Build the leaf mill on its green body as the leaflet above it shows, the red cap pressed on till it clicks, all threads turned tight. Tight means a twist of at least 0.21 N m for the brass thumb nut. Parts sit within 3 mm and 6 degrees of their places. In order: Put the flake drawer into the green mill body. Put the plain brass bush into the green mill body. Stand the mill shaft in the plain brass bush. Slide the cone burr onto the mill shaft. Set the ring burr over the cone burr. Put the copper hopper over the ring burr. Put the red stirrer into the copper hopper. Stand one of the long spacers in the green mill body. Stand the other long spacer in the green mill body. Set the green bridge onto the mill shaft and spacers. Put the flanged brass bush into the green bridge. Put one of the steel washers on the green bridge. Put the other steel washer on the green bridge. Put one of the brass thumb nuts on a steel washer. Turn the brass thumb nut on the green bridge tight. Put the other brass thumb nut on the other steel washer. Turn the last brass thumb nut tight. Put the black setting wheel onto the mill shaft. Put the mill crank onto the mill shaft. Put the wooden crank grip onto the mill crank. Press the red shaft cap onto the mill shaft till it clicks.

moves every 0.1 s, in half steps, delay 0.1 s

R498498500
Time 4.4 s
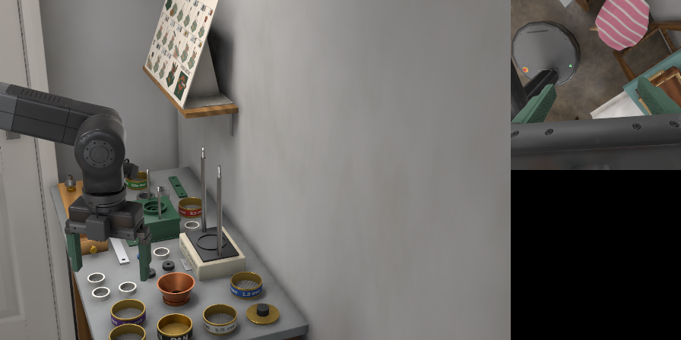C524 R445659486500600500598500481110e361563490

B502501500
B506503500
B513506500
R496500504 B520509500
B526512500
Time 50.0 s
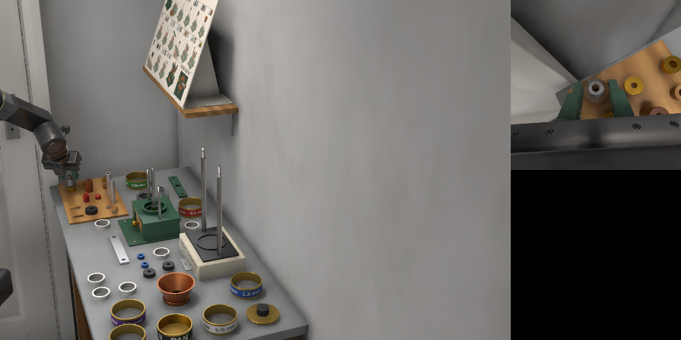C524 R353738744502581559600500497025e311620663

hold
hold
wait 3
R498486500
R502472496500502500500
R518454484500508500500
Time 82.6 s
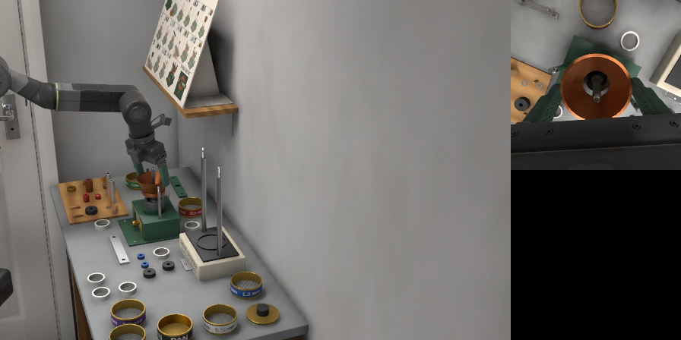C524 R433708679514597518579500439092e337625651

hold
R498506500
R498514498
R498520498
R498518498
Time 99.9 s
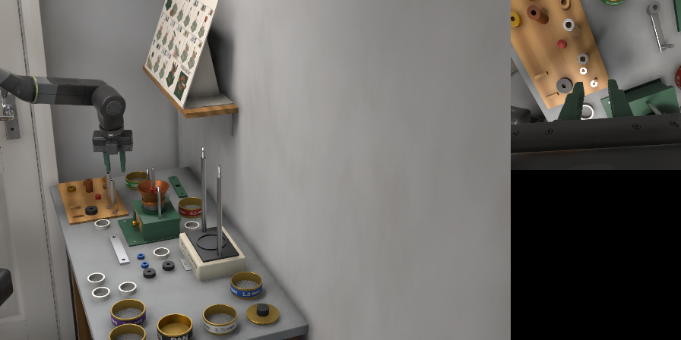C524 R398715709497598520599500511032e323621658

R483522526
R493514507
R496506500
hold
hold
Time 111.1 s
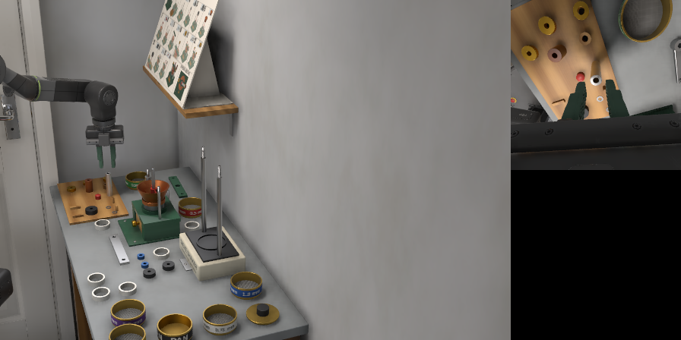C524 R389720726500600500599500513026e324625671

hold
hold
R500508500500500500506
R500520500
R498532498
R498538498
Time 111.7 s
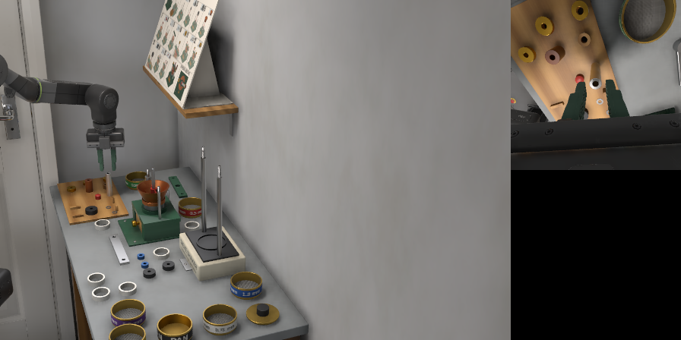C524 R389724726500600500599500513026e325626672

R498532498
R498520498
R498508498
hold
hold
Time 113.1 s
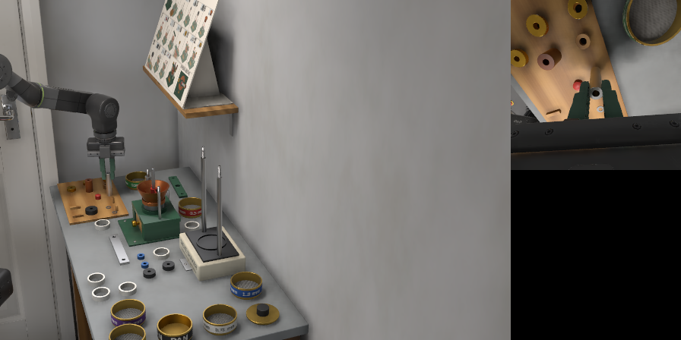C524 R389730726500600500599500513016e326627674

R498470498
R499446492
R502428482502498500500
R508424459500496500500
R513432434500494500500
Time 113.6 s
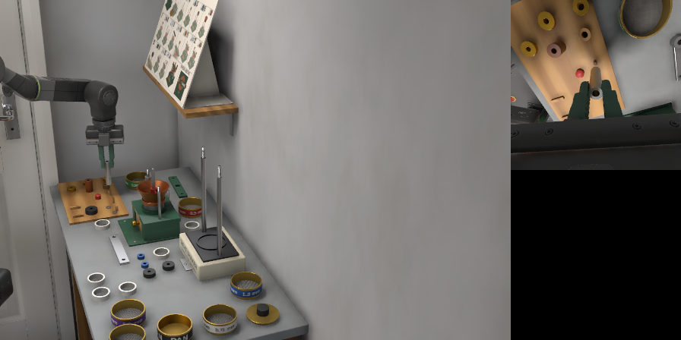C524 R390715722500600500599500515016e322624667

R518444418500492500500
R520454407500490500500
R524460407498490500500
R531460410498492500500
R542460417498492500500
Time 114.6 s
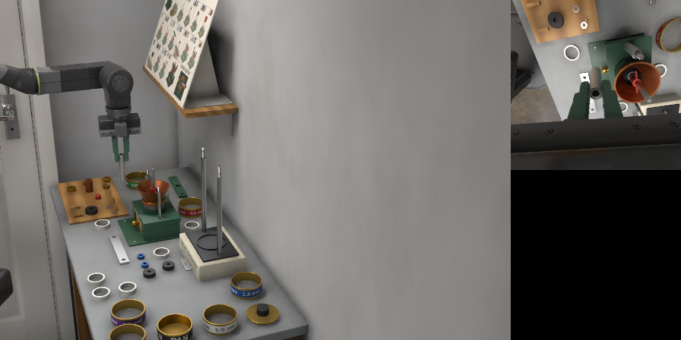C524 R414692678499600500595501532016e327621651

R581466449500494498500
R579466451500494498500
R574470454500492498500
R564476459500494500500
R541492474500496500500
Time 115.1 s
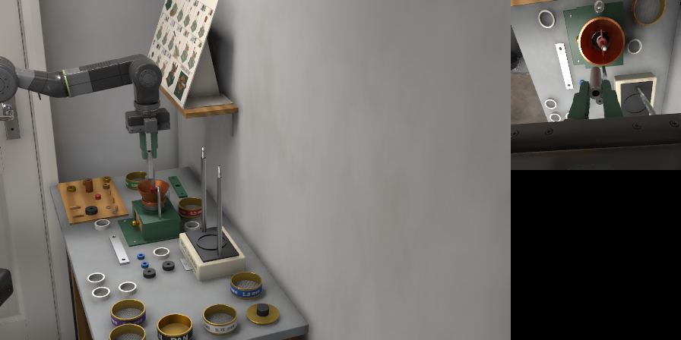C524 R436684665499600500593500538016e344628651

R517508488
R502508498
R498502500
hold
hold
R498508500
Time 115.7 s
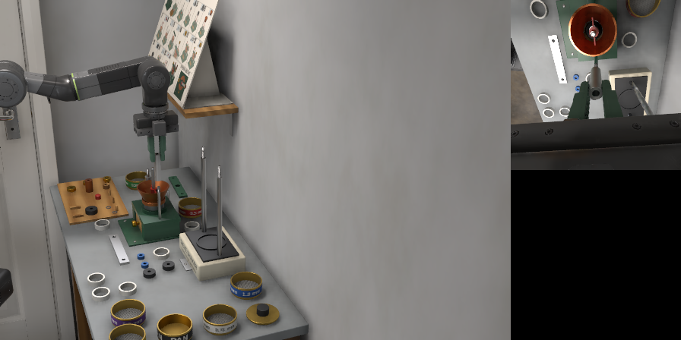C524 R438685664500600500592500539016e347630651

R500516500
R500520500
R498518498
R498514498
R498508500
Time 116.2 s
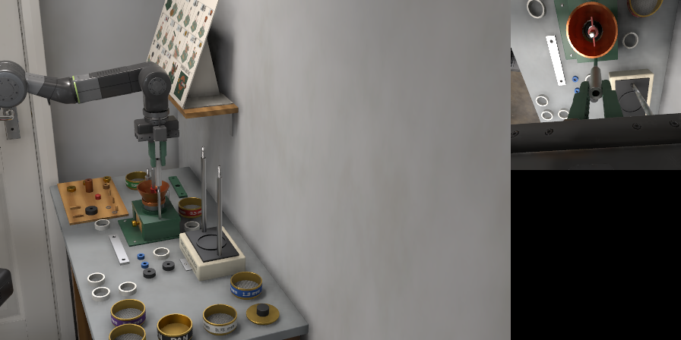C524 R439690663499600500592500538016e347630651

R498504500
hold
hold
R498504500
R498512500
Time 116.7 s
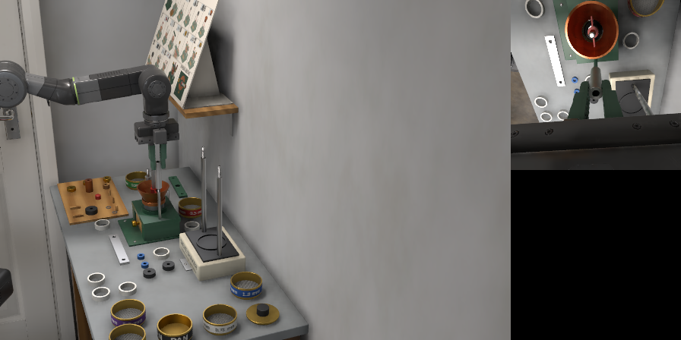C524 R439691663500600500592500538016e347630651

R498514500
R498512500
R498510498
R498506498
R498502500
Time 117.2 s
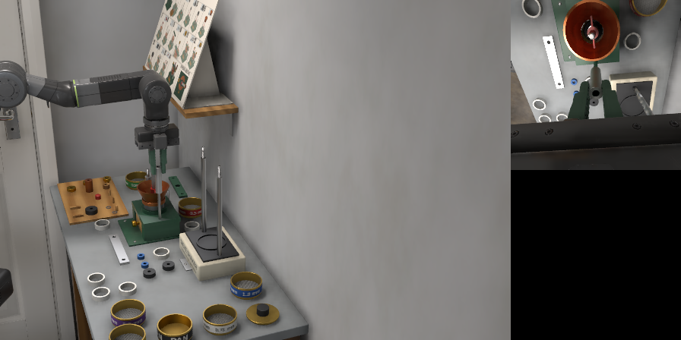C524 R439695663499600500592500539016e347630651

hold
hold
hold
R498510498
R498522498
R498534500
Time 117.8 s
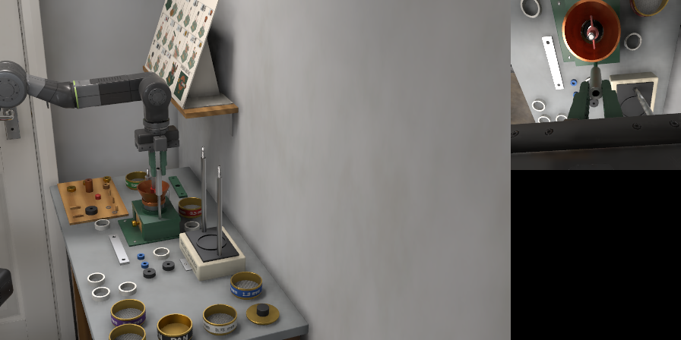C524 R439698663499600501592500539016e347630651

R498544500
R498550500
R498550500
R498546500
R498542500
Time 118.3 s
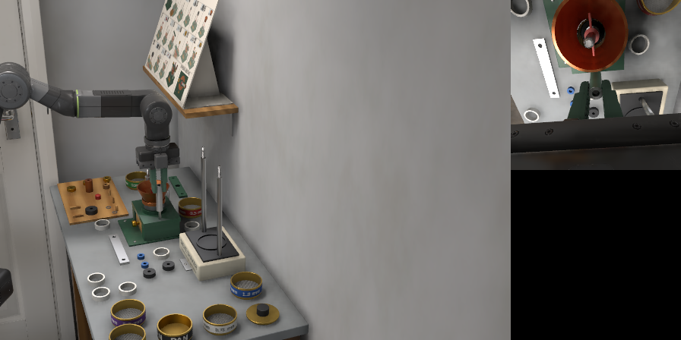C524 R439710664499600500592500538016e349631652

R498530500
R498516500
R498506500
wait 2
R498500498500500500526
hold
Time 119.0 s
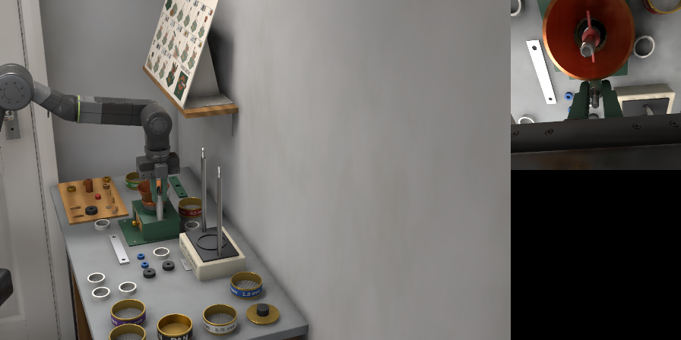C524 R439716664500600500592500538016e350632652

hold
hold
hold
hold
R498490500
R498478500
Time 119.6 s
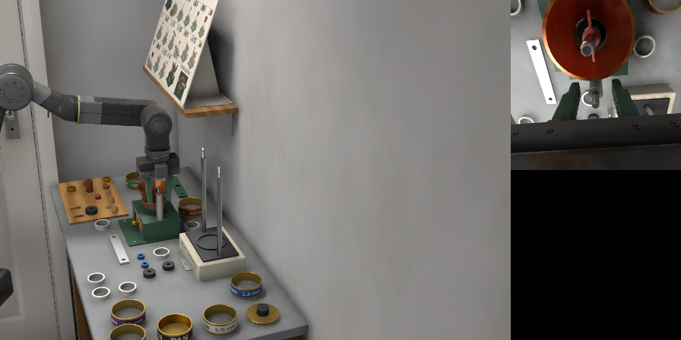C524 R438716663499600500592500538042e350632652

R493458507
R484434518502500500500
R471418531504502502500
R462412544506502503500
R460434560508504503500
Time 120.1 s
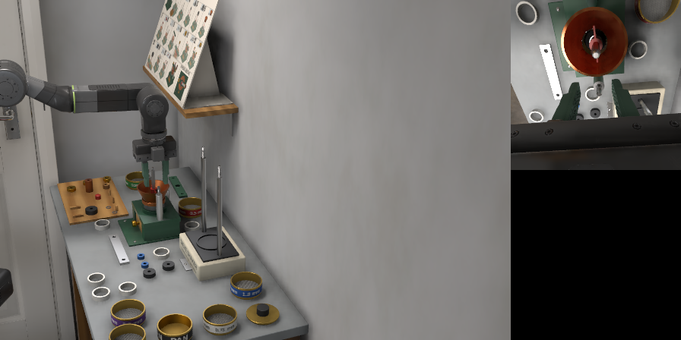C524 R435702667499600502593500538042e345629652

R460472581508508503500
R461506593506510503500
R464528596506506503500
R468540596508504503500
R470546594508504503500
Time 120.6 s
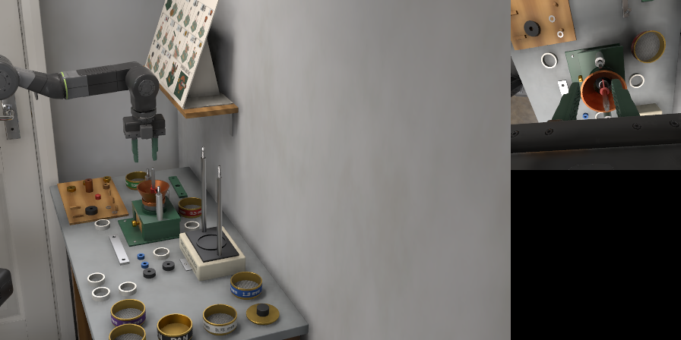C524 R425697690497600508595500532042e339627657

R471548591508504501500
R471548591508504501500
R472548593508502501500
R474548593508502501500
R477552591508502503500
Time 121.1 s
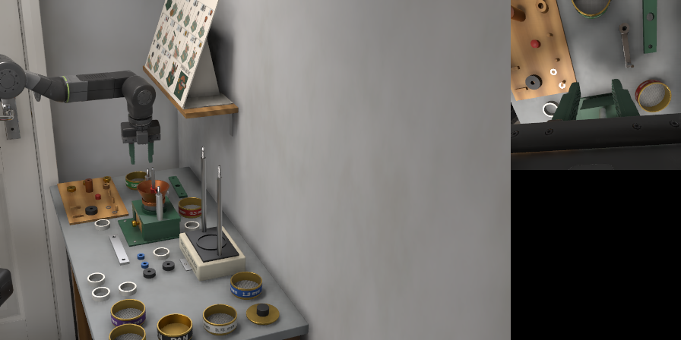C524 R418710716495599516596500529042e339630667

R483552590508502503500
R501554586
R526554580500500498500
R553552565492498497500
R573546545485494495500
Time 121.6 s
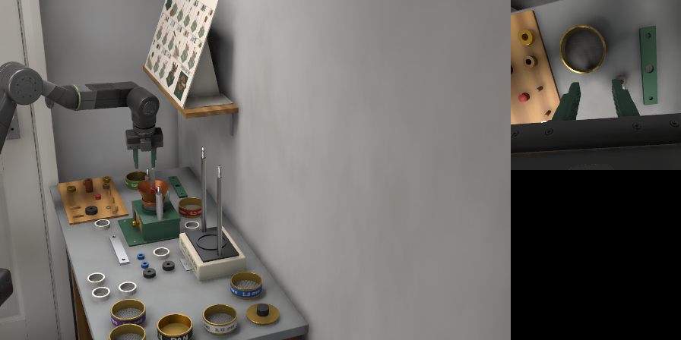C524 R417726740494598519596500528042e346640682

R585540523481494492500
R587532503479494490500
R570526493483494494500
R539522492489496495500
R514514497
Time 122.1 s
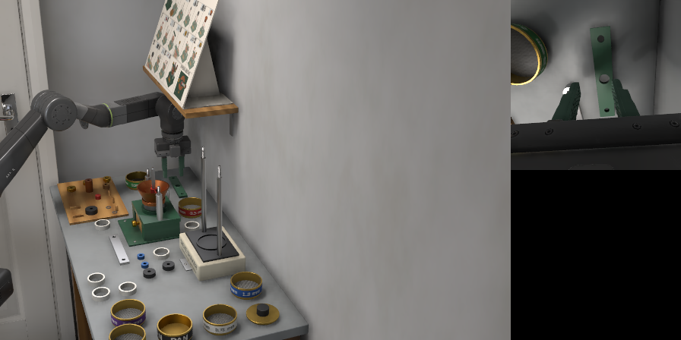C524 R440737746499600501594501534042e363666697

R502504498
R500500498
hold
hold
R496506500
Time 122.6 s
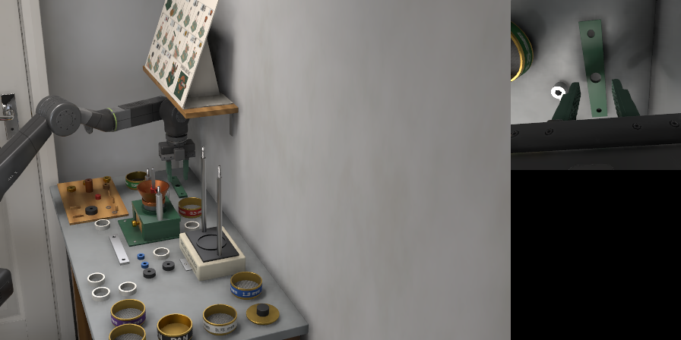C524 R441739746500600500594500534042e363667697

R496514502
R498524502
R498530502
R498524500
R498512500
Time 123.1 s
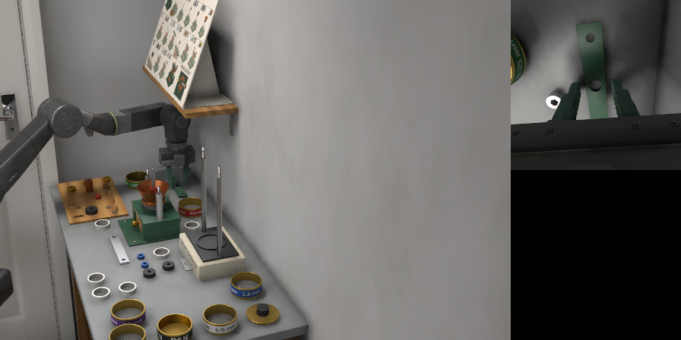C524 R441745747500600500594500534042e364669698

R498504498
R498500498
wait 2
R498498498500500500460
R498498498500500500460
R498498498500500500460
hold
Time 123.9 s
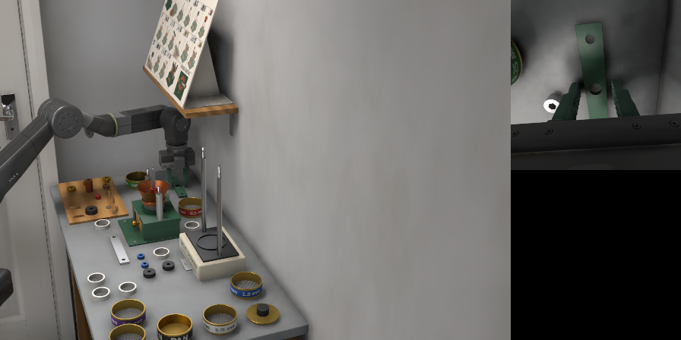C524 R441747747500600500594500534040e364669698

R498498500500500500471
hold
hold
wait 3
R498486498
R494472497
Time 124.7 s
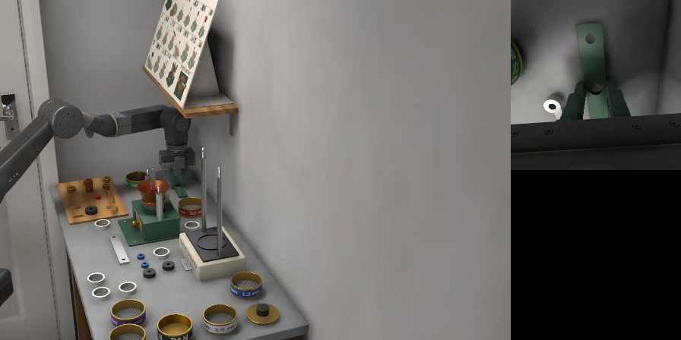C524 R441746747500600500594500534028e364669698

R471460489506502501500
R444452482510504503500
R431446471510504503500
R428446461511502505500
R436446446508498503500
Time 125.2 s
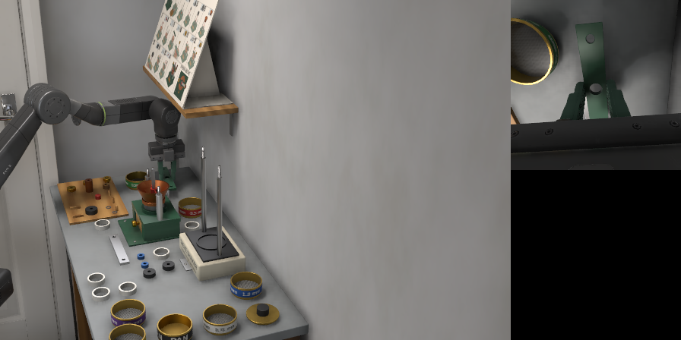C524 R429735742498600507595500532028e353649688

R445446433506496501500
R452446427502496502500
R458446422502496502500
R464446421500494502500
R466444421500494502500
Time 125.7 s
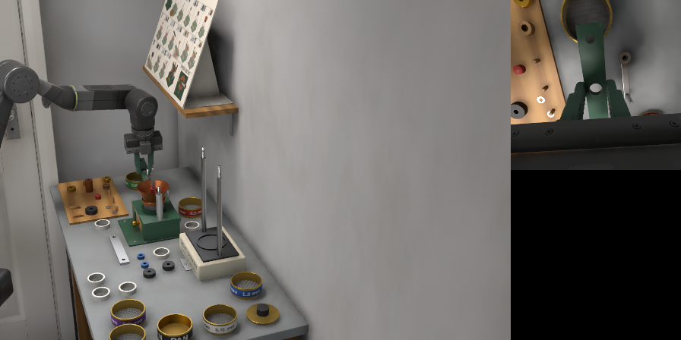C524 R415721723496599512594499535028e339632672

R468444421500494500500
R474442420500492500500
R491442418496492500500
R512440420494494499500
R530442422492494497500
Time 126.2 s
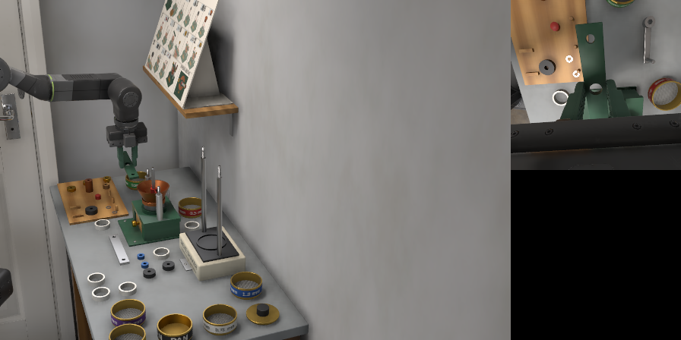C524 R410706701495599511591500541028e330624658

R542444425489496495500
R555450432489500495500
R566458437491502495500
R569470447492506497500
R564482459494508497500
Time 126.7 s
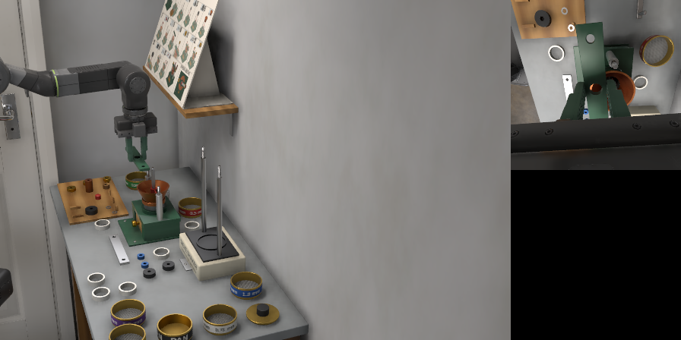C524 R422694684499600503590500543028e335625655

R542498478496506498500
R517510490
R502508498
R498502498
hold
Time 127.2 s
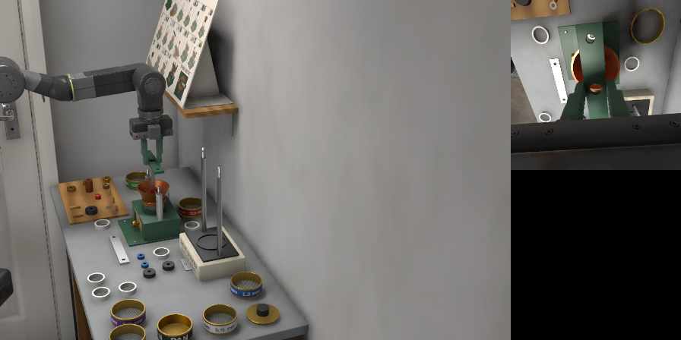C524 R432694678499600500592501539028e343629656

hold
R498506500
R498518498
R498532498
R498540498
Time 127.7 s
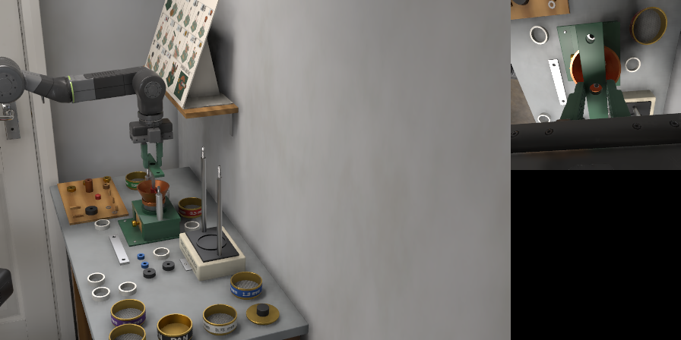C524 R432699678499600500592501539028e343629656

R498534500
R498522500
R498514500
R498508498
R498502498
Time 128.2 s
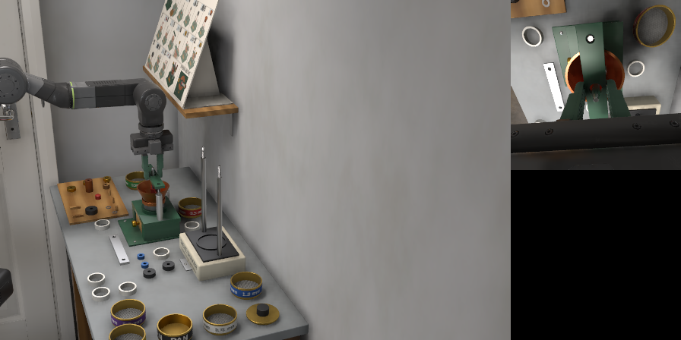C524 R432705678499600500592501539028e344629657

hold
hold
R498504500
R498510498
R498512498
R498512498
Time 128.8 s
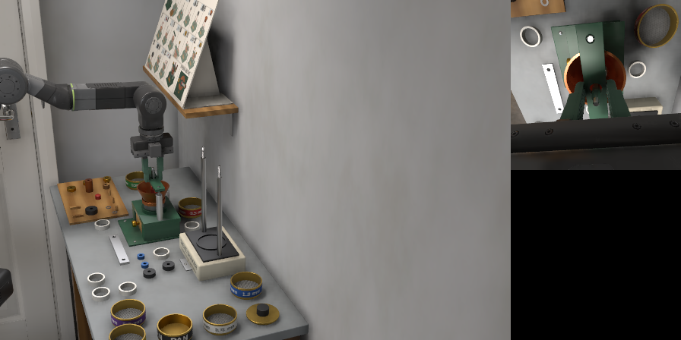C524 R433707678499600500592501539028e344630657

R498510500
R498506500
hold
hold
hold
R498500498
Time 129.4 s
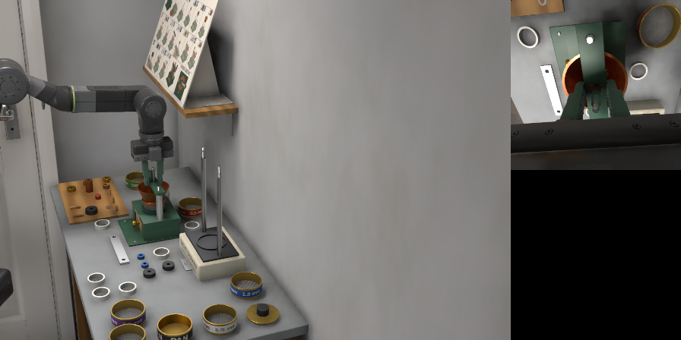C524 R432710678499600500592501539028e345630657

R498502498
R498502500
R498502500
hold
hold
